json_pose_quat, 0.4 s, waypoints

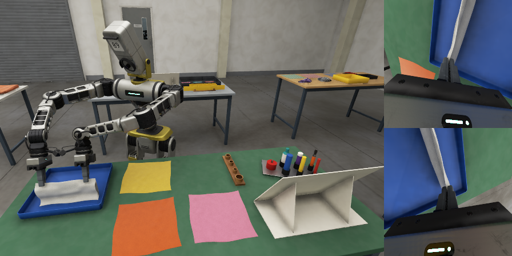R 612 -191 103, 35 18 -92, 82 42 39, 2. L 528 -28 102, 34 18 -92, -82 -42 -39, 2. Base. Camera 1097 652 738, -85 -27 -44, -30 95 1
{"right": {"position": [0.612, -0.191, 0.103], "rotation": [0.105, 0.510, 0.837, 0.169], "gripper": 0.002}, "left": {"position": [0.528, -0.028, 0.102], "rotation": [0.169, -0.836, 0.511, -0.102], "gripper": 0.002}, "base": [0.000, 0.000, 0.000]}

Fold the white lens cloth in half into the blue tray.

{"right": {"position": [0.595, -0.201, 0.082], "gripper": 0.000}, "left": {"position": [0.511, -0.038, 0.082], "gripper": 0.000}}
